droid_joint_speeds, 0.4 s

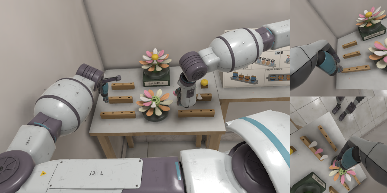R joints 98 16 -96 109 68 -76 -89, 600 157 141, 75 17 -64, -66 5 -75, 0, tips 21 46 154, 25 66 155, 9 55 81. L joints 108 78 -104 106 -115 47 -141, 683 480 171, 0 0 -100, -100 0 0, 5, tips 21 -40 153, 24 -76 155, 8 -55 93. Torso joints 526. Base. Camera -100 410 928, 68 -10 -72, -25 -96 -11

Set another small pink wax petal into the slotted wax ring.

[-0.03, -0.25, 0.00, -0.27, 0.13, 0.11, -0.59, 1.00, 0.000, 0.006, -0.003, 0.000, -0.005, -0.004, 0.000, 0.000, -0.002, 0.00, 0.00, 0.00, 0.01, -0.01, 0.01, 0.01, 0.96, 0.000, 0.000, 0.000, 0.000, 0.000, 0.000, 0.000, 0.000, 0.000, 0.000, 0.000, 0.000, 0.000]
